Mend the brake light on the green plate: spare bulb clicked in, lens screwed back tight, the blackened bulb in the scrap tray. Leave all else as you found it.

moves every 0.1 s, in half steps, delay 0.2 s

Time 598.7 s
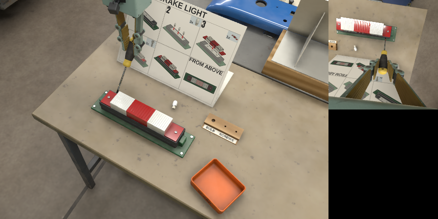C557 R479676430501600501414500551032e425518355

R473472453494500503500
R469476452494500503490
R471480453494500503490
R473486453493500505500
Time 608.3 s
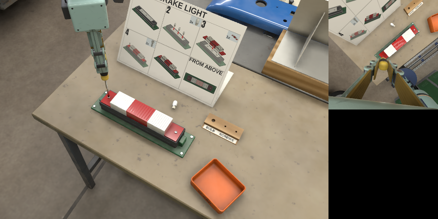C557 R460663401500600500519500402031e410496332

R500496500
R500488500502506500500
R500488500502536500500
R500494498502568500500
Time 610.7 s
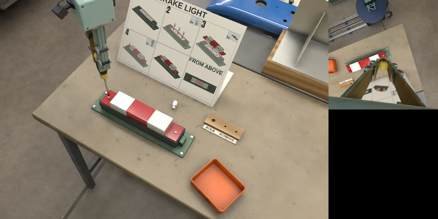C557 R460661401500600500457500590031e409496331

R500498500500584500500
R500500500500584500500
R500500500500582500500
R500500500500582500500
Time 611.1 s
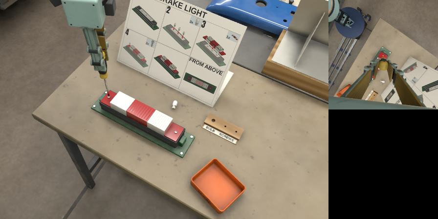C557 R460661401500600500518500598031e409496331

R500498500500584500500
R500500500502584500500
R500500500500582500500
R500500498500582500500
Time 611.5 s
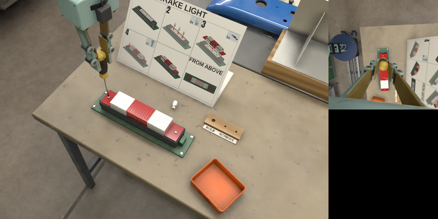C557 R460661401500600500572500570031e409496331

R500500500500572500500
R500498500500542500500
R500498500500514500500
R500500500
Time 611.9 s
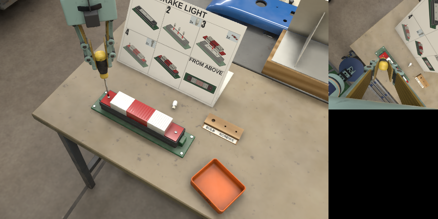C557 R460661401500600500598500518031e409496331

hold
R500500500500500500500
R500502500
R500504500
R500510500
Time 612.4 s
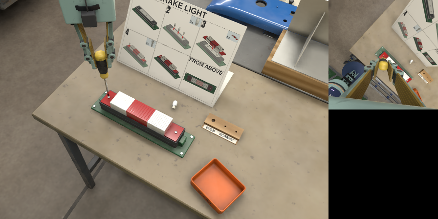C557 R460661401500600500599500512031e409496331

R500510500500490500500
R500508500500460500500
R500504500500432500500
R500502500500418500500
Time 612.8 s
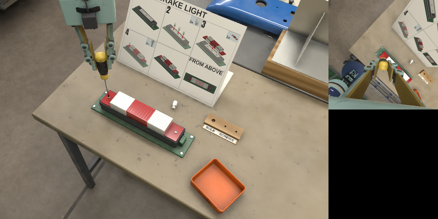C557 R460662401500600500599500514031e410496332

R500502502500416500500
R500504502500416500500
R500504500502416500500
R500502500502416500500
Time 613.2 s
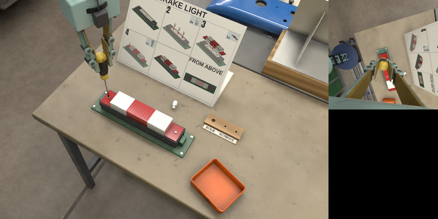C557 R460663401500600500577501564031e410496332

R500502500502416500500
R500502502500416498500
R498502502500416498500
R498504500502416500500
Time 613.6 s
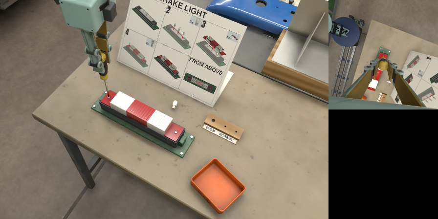C557 R460663401499600500525500597031e410496332

R500504500502416500500
R500502500502416500500
R500502502500416500500
R500502502500416500500
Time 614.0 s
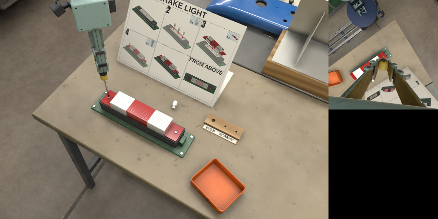C557 R460663401500600500463500593031e410496332

R500504500502416500500
R500504498502416500500
R500504500502416502500
R500502502500416502500
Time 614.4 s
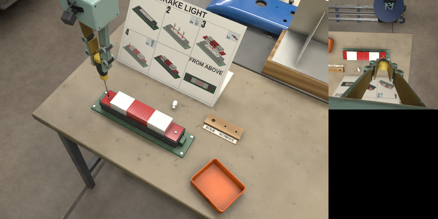C557 R460663401500600499416501554031e410496333

R500502500500418500500
R498504498502418500500
R500504498502418502500
R502504500500416502500
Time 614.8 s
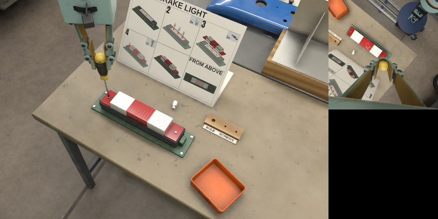C557 R460663401500600499400500495031e410496332

R502504502500416502500
R500502500500416500500
R500502500500416500500
R500502500500418500500
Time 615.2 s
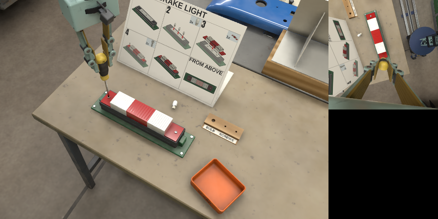C557 R460662401500600500422500438031e410496332

R500502500500418500500
R500502500500416500500
R500502500500416500500
R500500500500432500500
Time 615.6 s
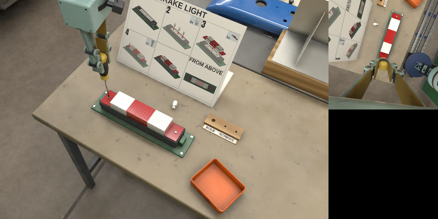C557 R460662401500600500473500404031e410496332

R500492502500466500500
R500488502500506500500
R500490500500548500500
R500496500500574500500
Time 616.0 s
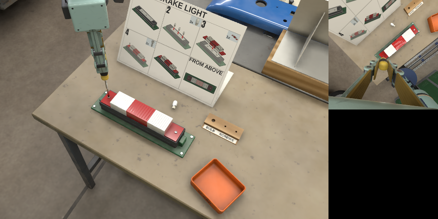C557 R460662401500600500519500402031e409496332

R500500500500582500500
R500500500500582500500
R500500500500582500500
R500500500500582500500
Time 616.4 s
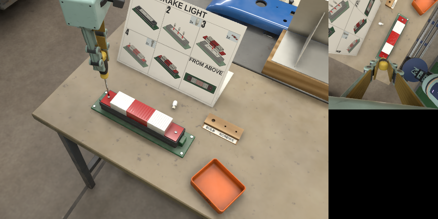C557 R460661401500600500473500404031e409495331

R498500500500582500500
R498500500500582500500
R500498500500582500500
R500498500500582500500
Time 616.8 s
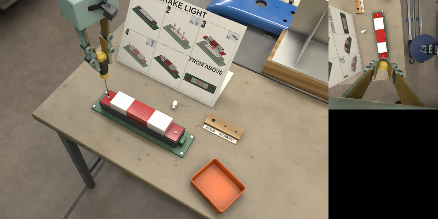C557 R460661401500600500423500437031e409495331

R500500500500582502500
R500500502500582500500
R500500502500582500500
R500500500500582500500
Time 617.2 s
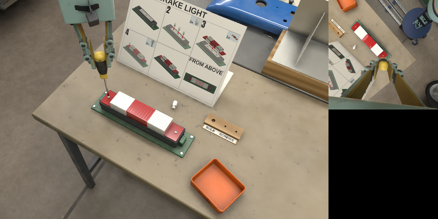C557 R460661401500600500400500493031e409495331

R500500500500582500500
R500500500500582500500
R500500500500584500500
R500500500500584500500
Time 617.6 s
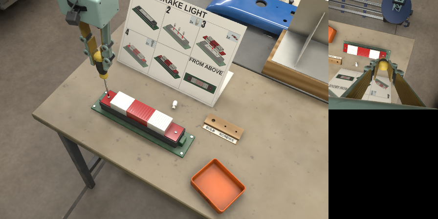C557 R460661401500600500414500552031e409496331

R500498500500582500500
R500498500500582500500
R502500500500582500500
R502500500500582500500
